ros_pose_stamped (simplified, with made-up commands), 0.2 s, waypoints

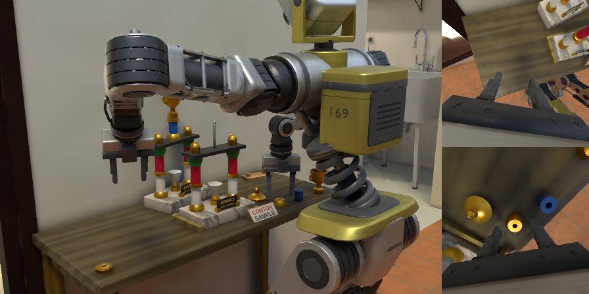R 316 -183 39, 0 0 -100, -65 -76 0, 58. L 318 341 206, 37 -20 -91, -48 -88 0, 54. Base. Camera -617 893 532, 72 -65 -24, -67 -74 -1
right_pose: {position: {x: 0.3164, y: -0.1832, z: 0.0391}, orientation: {x: 0.938, y: -0.346, z: -0.001, w: 0.000}}
right_gripper: {position: 0.0582}
left_pose: {position: {x: 0.3178, y: 0.3415, z: 0.2056}, orientation: {x: 0.946, y: -0.241, z: 0.210, w: 0.053}}
left_gripper: {position: 0.0536}
base: {forward: 0.0000, left: 0.0000, turn_left: 0.000}

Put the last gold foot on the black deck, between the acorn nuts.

right_pose: {position: {x: 0.3151, y: -0.1796, z: 0.0302}, orientation: {x: 0.936, y: -0.353, z: 0.001, w: -0.002}}
left_pose: {position: {x: 0.3180, y: 0.3411, z: 0.2056}, orientation: {x: 0.946, y: -0.241, z: 0.210, w: 0.053}}
